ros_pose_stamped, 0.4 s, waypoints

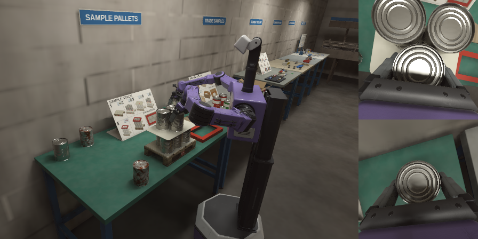R 608 -612 92, 40 -24 -88, -52 -85 0, 94. L 446 68 259, 41 -21 -89, -46 -89 0, 89. Base. Camera 217 1337 847, 15 -89 -42, -98 -19 6
right_pose: {position: {x: 0.6075, y: -0.6117, z: 0.0917}, orientation: {x: 0.935, y: -0.263, z: 0.232, w: 0.063}}
right_gripper: {position: 0.0940}
left_pose: {position: {x: 0.4459, y: 0.0685, z: 0.2593}, orientation: {x: 0.944, y: -0.229, z: 0.231, w: 0.055}}
left_gripper: {position: 0.0894}
base: {forward: 0.0000, left: 0.0000, turn_left: 0.000}

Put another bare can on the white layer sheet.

right_pose: {position: {x: 0.6152, y: -0.6168, z: 0.0738}, orientation: {x: 0.934, y: -0.262, z: 0.235, w: 0.064}}
left_pose: {position: {x: 0.4464, y: 0.0678, z: 0.2582}, orientation: {x: 0.944, y: -0.229, z: 0.233, w: 0.055}}
left_gripper: {position: 0.0792}
base: {forward: 0.0001, left: 0.0000, turn_left: 0.000}
